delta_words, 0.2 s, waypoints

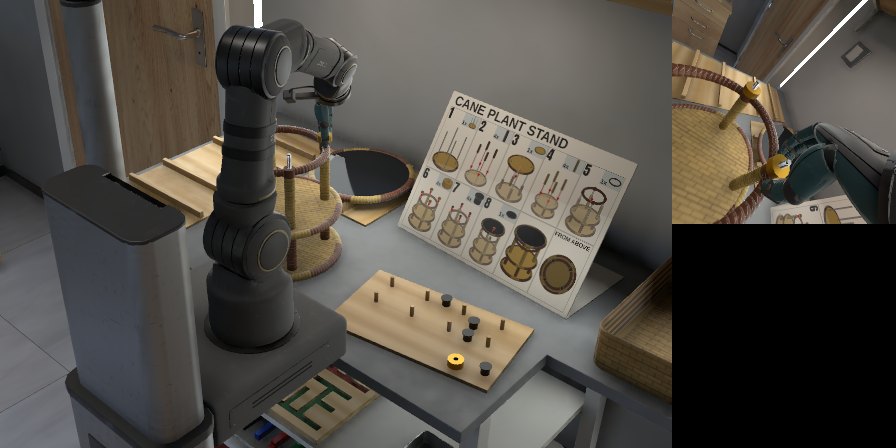R -15 761 1511, 1 100 -1, -5 1 100, 35, tips 14 16 104, 17 64 105, 4 63 105. Base. Camera 1005, 0 53 84, 100 -1 0

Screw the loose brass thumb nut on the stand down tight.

R left 2 down 1 away 2 tipaway 1 ccw 59 close 2t499501500i500499501m500500500 B500499500
